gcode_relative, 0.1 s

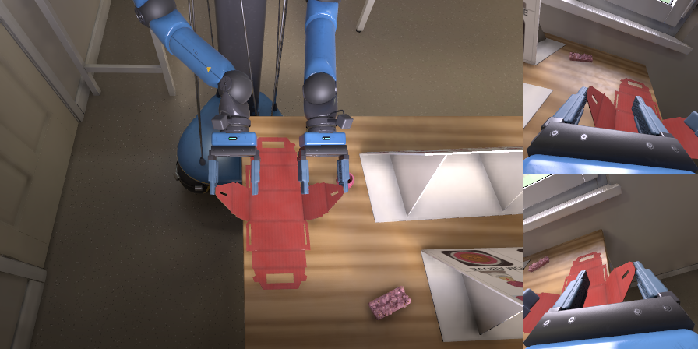R 539 -1 91, 91 1 -41, -4 -99 -12, 80. L 532 199 90, 93 5 -38, 9 -99 10, 80. Base. Camera 819 20 746, -44 6 -90, 1 100 6

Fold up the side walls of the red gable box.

T1 G91 G1 X-0.7 Y5.8 Z0.7 A-0.8 B-3.0 C0.6 S80.0
T2 G91 G1 X0.3 Y-5.6 Z0.9 A1.0 B-2.5 C-0.3 S80.0
